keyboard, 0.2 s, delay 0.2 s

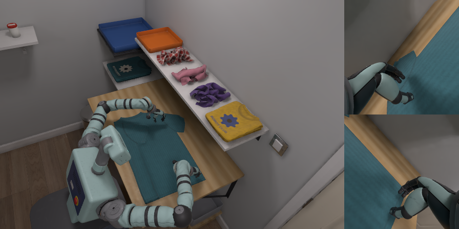R 209 1286 736, -1 100 -1, 90 1 44, 37, tips 13 14 104, 18 63 105, 3 64 105. L -5 1256 1151, -1 100 0, -94 -1 -34, 37, tips 13 -14 105, 18 -64 105, 3 -64 105. Base. Camera 1330, 5 72 69, 100 -7 0

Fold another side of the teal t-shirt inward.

R> d13 w4 x1 L> d37 f3 w14 e3 x1
